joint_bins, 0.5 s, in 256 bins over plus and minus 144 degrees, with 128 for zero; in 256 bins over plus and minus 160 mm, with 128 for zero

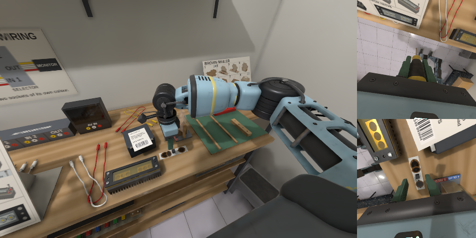R joints 121 28 -95 96 -87 87 -21, 513 -110 83, 0 0 -100, 100 -2 0, 45. L joints 140 71 -80 125 116 -110 -116, 352 322 261, 0 -1 -100, 6 -100 1, 29. Torso joints 407. Base. Head -21 39. Camera 193 -31 473, 72 -28 -63, -36 -93 0

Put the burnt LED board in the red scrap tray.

127 128 128 128 127 127 128 57 128 128 128 128 128 128 128 0 128 128 128 128 128 128
